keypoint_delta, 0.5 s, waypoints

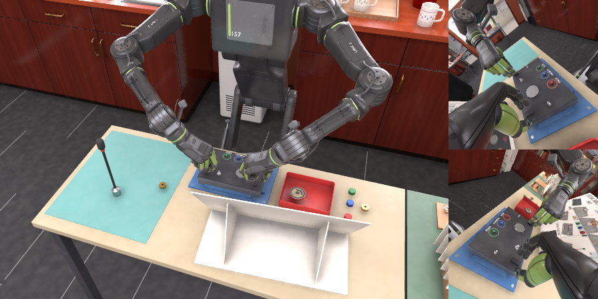R -88 906 866, 2 100 6, 94 0 -33, 24, tips 15 27 124, 24 66 126, 6 66 125, -10 40 64, -22 40 58. L 83 908 813, 2 100 6, 95 0 -30, 24, tips 15 -27 124, 24 -67 126, 6 -66 125, -10 -41 64, -22 -39 58. Base. Camera 1789, -1 69 72, 100 2 0

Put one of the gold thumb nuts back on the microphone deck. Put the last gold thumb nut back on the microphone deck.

R406518491493499499500500484t500497500i500503500m500503500r500500501l501499502 L588493482507499522492501479t500503501i500497500m500496501r500501502l500500500 B501500500
